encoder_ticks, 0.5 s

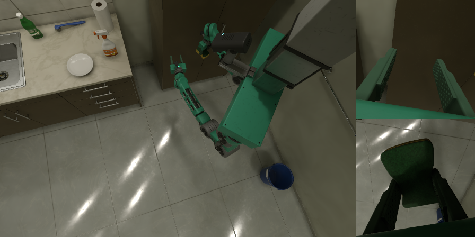R joints 19 -33 78 71 113 156 116, 386 -371 119, 0 0 -100, -37 -93 0, 46. L joints -31 -21 67 46 70 -28 123, 541 -195 160, 60 -79 -15, -80 -60 0, 60. Torso joints 383. Base. Camera 221 576 1392, 6 -28 -96, -88 -48 9
2266,1676,2930,2855,3330,3825,3362,46,1694,1812,2814,2569,2841,1728,3450,60,383,0,0,2048

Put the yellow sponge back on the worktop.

2269,1672,2931,2858,3330,3824,3360,44,1691,1811,2814,2569,2840,1731,3450,60,383,67,102,2190
